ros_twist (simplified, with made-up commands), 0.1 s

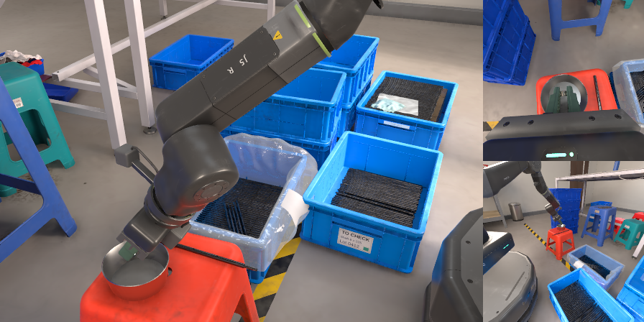R 330 713 336, 41 41 -81, 71 -71 0, 13. Camera -196 745 815, 78 -32 -54, -38 -92 0

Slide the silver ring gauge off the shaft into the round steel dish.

twist: {linear: {x: 0.004, y: 0.013, z: -0.105}, angular: {x: 0.00, y: 0.00, z: 0.00}}
gripper: {position: 0.000}
